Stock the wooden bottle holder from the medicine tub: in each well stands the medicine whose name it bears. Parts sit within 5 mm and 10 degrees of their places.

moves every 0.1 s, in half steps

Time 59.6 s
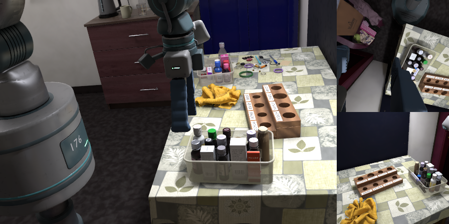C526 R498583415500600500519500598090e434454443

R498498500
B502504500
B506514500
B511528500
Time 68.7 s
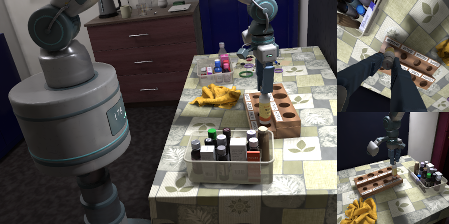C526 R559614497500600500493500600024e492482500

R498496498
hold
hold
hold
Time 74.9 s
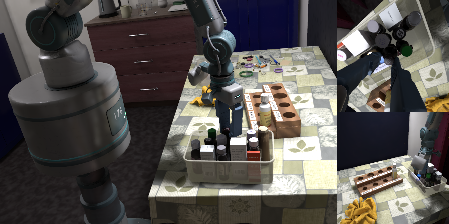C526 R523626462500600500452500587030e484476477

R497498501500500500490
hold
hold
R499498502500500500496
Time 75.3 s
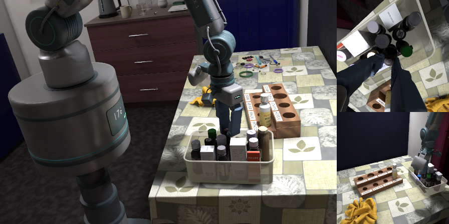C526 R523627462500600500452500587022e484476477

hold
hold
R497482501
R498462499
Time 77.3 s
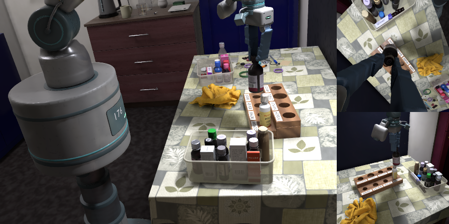C526 R555587501499600499452500588021e478465502

R564508579
R562518578
R560532574
R558540573
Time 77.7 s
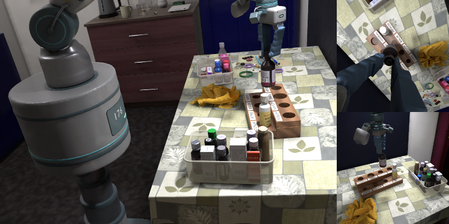C526 R569593517499600499452500588021e487476510

R557546570
R555548567
R545552555
R532552541
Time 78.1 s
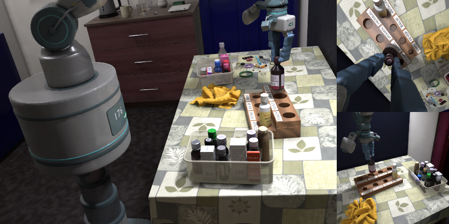C526 R580604530499600499452500588021e497492517

R518540521
R505526507
R500510500
hold
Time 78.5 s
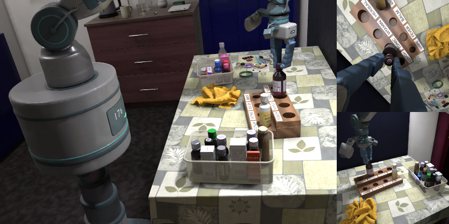C526 R582610532500600500452500588021e500498519

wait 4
R496494495
hold
hold
hold
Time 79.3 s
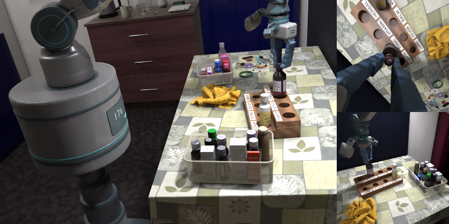C526 R582609532500600500452500588021e500498519

R497502496
R500510496
R499520497
R498526499
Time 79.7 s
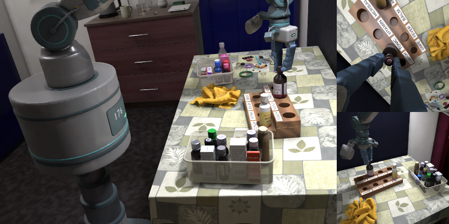C526 R583613532500600500452500588021e500500519

R496526498
R496518498
R496506498
hold
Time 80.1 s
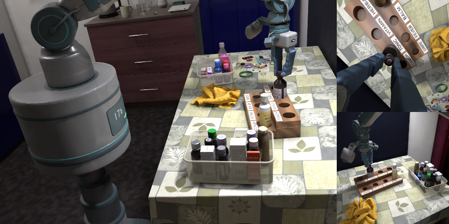C526 R582617532500600500452500588021e501503519

hold
R496498498500500500515
hold
hold
hold
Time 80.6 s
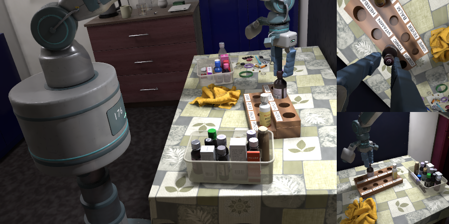C526 R582617532500600500452500588037e501503519

hold
hold
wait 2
R497480501
R495462502
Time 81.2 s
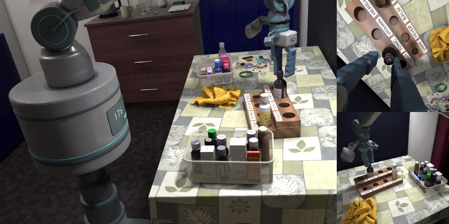C526 R582616532500600500452500588037e501502519

R491438495
R486428483
R477442460500498500500
R465470435
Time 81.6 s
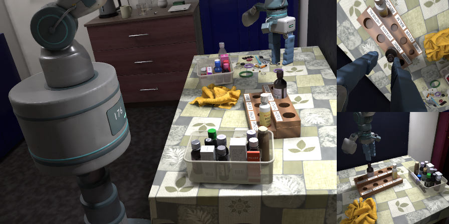C526 R579603526500600500451501587037e497492517

R456494416502498501500
R449508407502496501500
R446514405
R447514404497498501500
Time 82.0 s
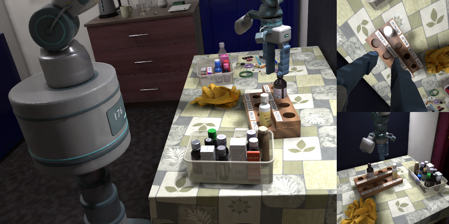C526 R569605507500600501449500586037e493483507

R447514404497498501500
R446516403500496500500
R446516403
R447514402499498502500
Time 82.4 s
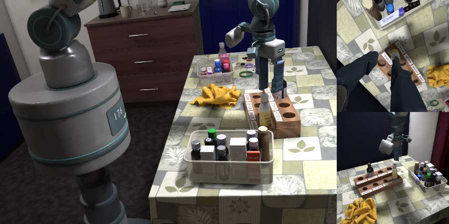C526 R557609487500600501447499585037e489478496

R447514404497498501500
R447516404497496501500
R446516405
R448516407500498500500
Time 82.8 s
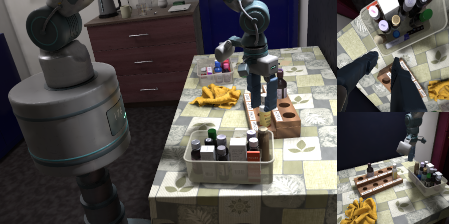C526 R548612469500600500445500584037e486476485

R452520416500498500500
R459522428
R473520454499498502500
R487514477
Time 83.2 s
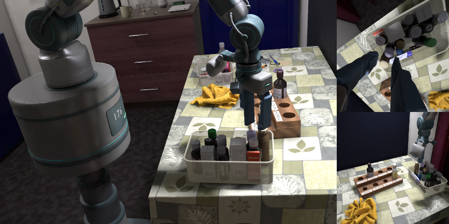C526 R539618454500600501444499583037e484478475

R494508494
hold
hold
hold
hold
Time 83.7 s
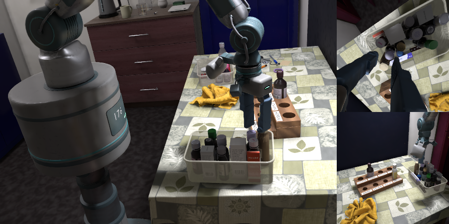C526 R539619453500600500444499583037e485479474

hold
R499498504
hold
hold
hold
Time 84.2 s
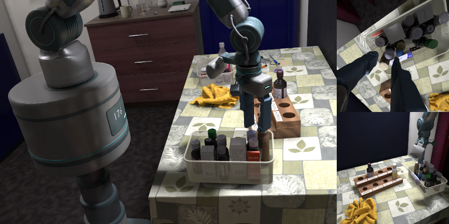C526 R539619454500600500444500583037e485479475

R496502502
R493506503
R493510503
R496512502
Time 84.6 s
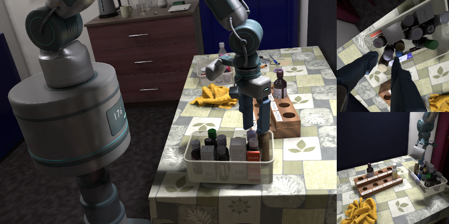C526 R538621454500600500444500583037e485479474

R500520500
R502524497
R502518497
hold
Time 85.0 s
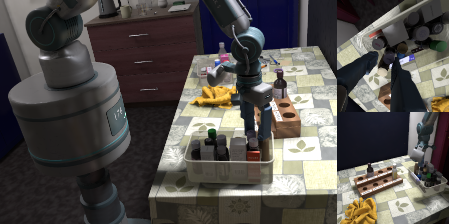C526 R539625453499600500444499583037e487483473

R497500501
R496498502498500499485
hold
hold
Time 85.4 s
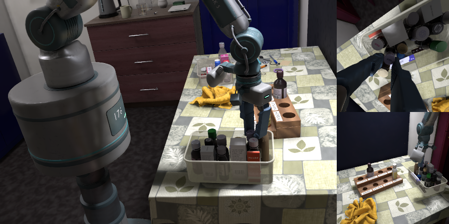C526 R539625453500600500444500583023e487483474

hold
R500498500500500500497
hold
hold
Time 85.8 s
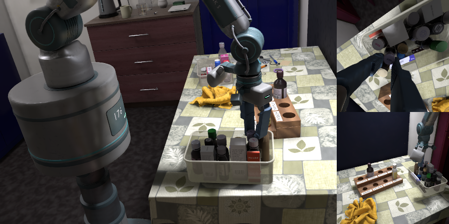C526 R539625453500600500444500583023e488483474

hold
R497480501
R497460501
R499430502
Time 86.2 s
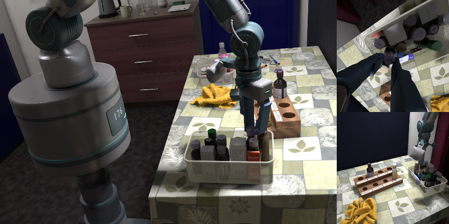C526 R539620453500600500444500583023e486480474

R498408503
R501392503
R499390502
R501390503
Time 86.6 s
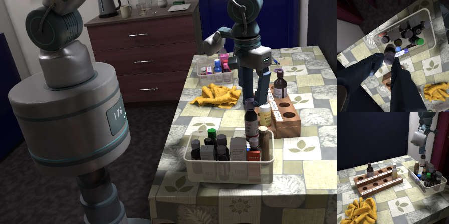C526 R539598453500600500444500583023e477468478

R501392506502498501500
R509408518500494500500
R518430534500490500500
R533462557500484500500
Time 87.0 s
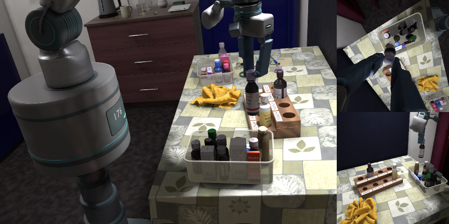C526 R542581458500600500440500580023e469460482

R546486576500480500500
R552502589500476500500
R554506593500474500500
R553508593500474500500
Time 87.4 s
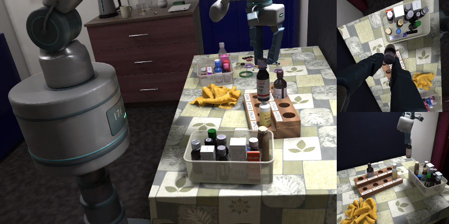C526 R554582477499600500427500568023e475463490

R554508590500474500500
R554510591501474499500
R553514588502474499500
R551524584502476499500
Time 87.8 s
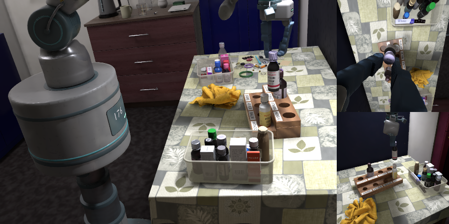C526 R566585495499600500415500553023e483470499

R547538579502478499500
R543554572501480497500
R539566563501482497500
R530570552501484497500
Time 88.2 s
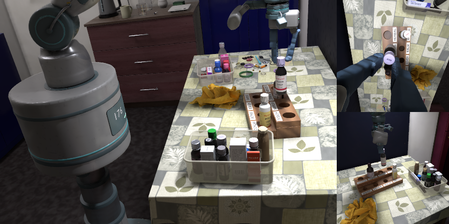C526 R575597510499600500408500540023e492482507

R522568538502488499500
R511552521
R505532507499498498500
R499512498
